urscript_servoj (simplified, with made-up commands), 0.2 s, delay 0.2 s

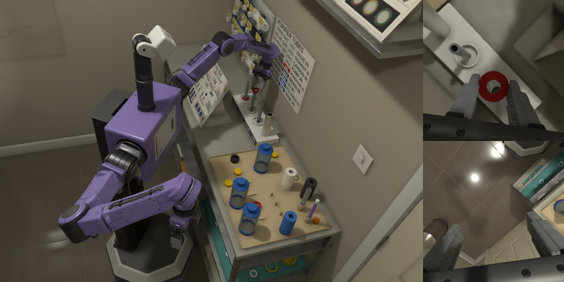R joints 169 78 43 108 0 -156 95, 379 -409 400, 0 0 -100, 0 100 0, 94. L joints 144 42 -40 65 34 -98 47, 370 634 208, -10 -33 -94, -96 29 0, 41. Torso joints 825. Base. Camera 583 -925 1366, -19 67 -72, 94 34 7
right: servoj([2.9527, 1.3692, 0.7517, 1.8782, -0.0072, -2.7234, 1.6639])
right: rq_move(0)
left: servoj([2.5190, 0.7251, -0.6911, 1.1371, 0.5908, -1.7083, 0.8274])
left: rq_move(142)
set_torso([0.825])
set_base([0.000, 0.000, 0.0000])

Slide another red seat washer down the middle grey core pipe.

right: servoj([2.9554, 1.3699, 0.7495, 1.8792, -0.0052, -2.7265, 1.6667])
left: servoj([2.4574, 0.7798, -0.6705, 1.0639, 0.5864, -1.7111, 0.8081])
left: rq_move(170)
set_base([0.000, 0.000, 0.0002])
